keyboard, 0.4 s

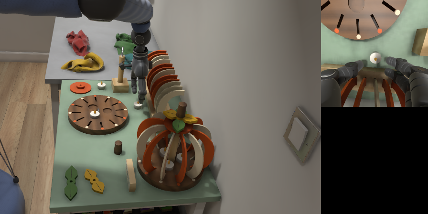R 11 757 1175, 7 100 2, -22 0 97, 52, tips 0 -38 177, 15 37 178, -15 36 178. Base. Camera 830, 8 57 82, 99 -13 0

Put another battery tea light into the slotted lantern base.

> f4 x6 thumb 0 3 0 index 0 -2 0 middle 0 -2 0
